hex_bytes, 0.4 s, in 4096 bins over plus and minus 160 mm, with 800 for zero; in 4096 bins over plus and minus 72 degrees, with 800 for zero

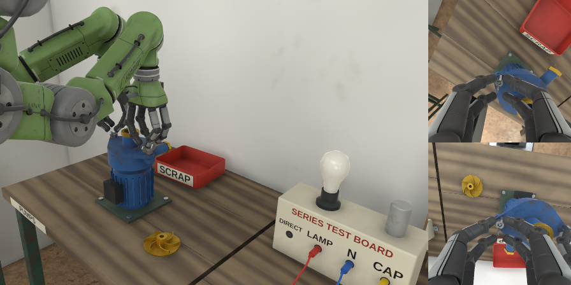R -147 365 867, 0 100 0, -84 0 54, 10, tips 19 -13 147, 18 13 146, -18 13 147, -18 -13 147. L -254 365 963, 0 100 0, 100 0 -9, 10, tips 19 13 146, 18 -13 147, -18 -13 146, -18 13 146. Base. Camera 576, 1 39 92, 100 -4 0

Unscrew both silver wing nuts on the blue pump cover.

8008068A18027FC5BFFFF8008507E08007907DA80078A7D48008787D27FD7FA8A48087F95BFF9E8007D77F380083A7F38008447EB8007CB7F4800800800
